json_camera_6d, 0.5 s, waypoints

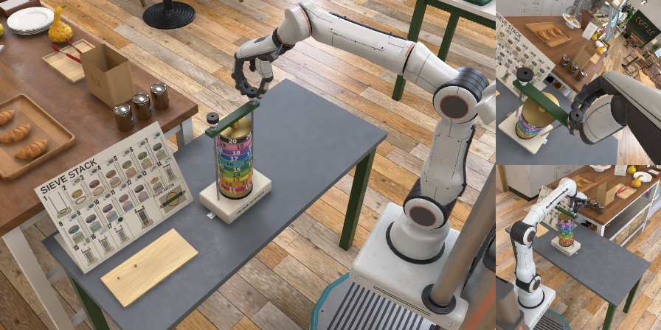R 15 -219 1457, -1 71 70, -82 -41 41, 25, tips 22 45 175, 34 91 178, 9 92 177, -14 61 80, -31 59 72. Base. Camera 1303, 0 -70 -72
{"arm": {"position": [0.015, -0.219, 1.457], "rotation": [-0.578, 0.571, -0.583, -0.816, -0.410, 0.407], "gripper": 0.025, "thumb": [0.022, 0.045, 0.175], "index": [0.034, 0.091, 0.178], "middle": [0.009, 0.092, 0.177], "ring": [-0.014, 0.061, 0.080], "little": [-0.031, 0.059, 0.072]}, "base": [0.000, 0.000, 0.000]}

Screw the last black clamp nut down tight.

{"arm": {"position": [0.015, -0.218, 1.458], "rotation": [-0.966, 0.179, -0.188, -0.259, -0.689, 0.677], "gripper": 0.011, "thumb": [0.023, 0.061, 0.171], "index": [0.032, 0.083, 0.176], "middle": [0.008, 0.083, 0.174], "ring": [-0.014, 0.062, 0.079], "little": [-0.030, 0.059, 0.072]}, "base": [0.000, 0.000, 0.000]}
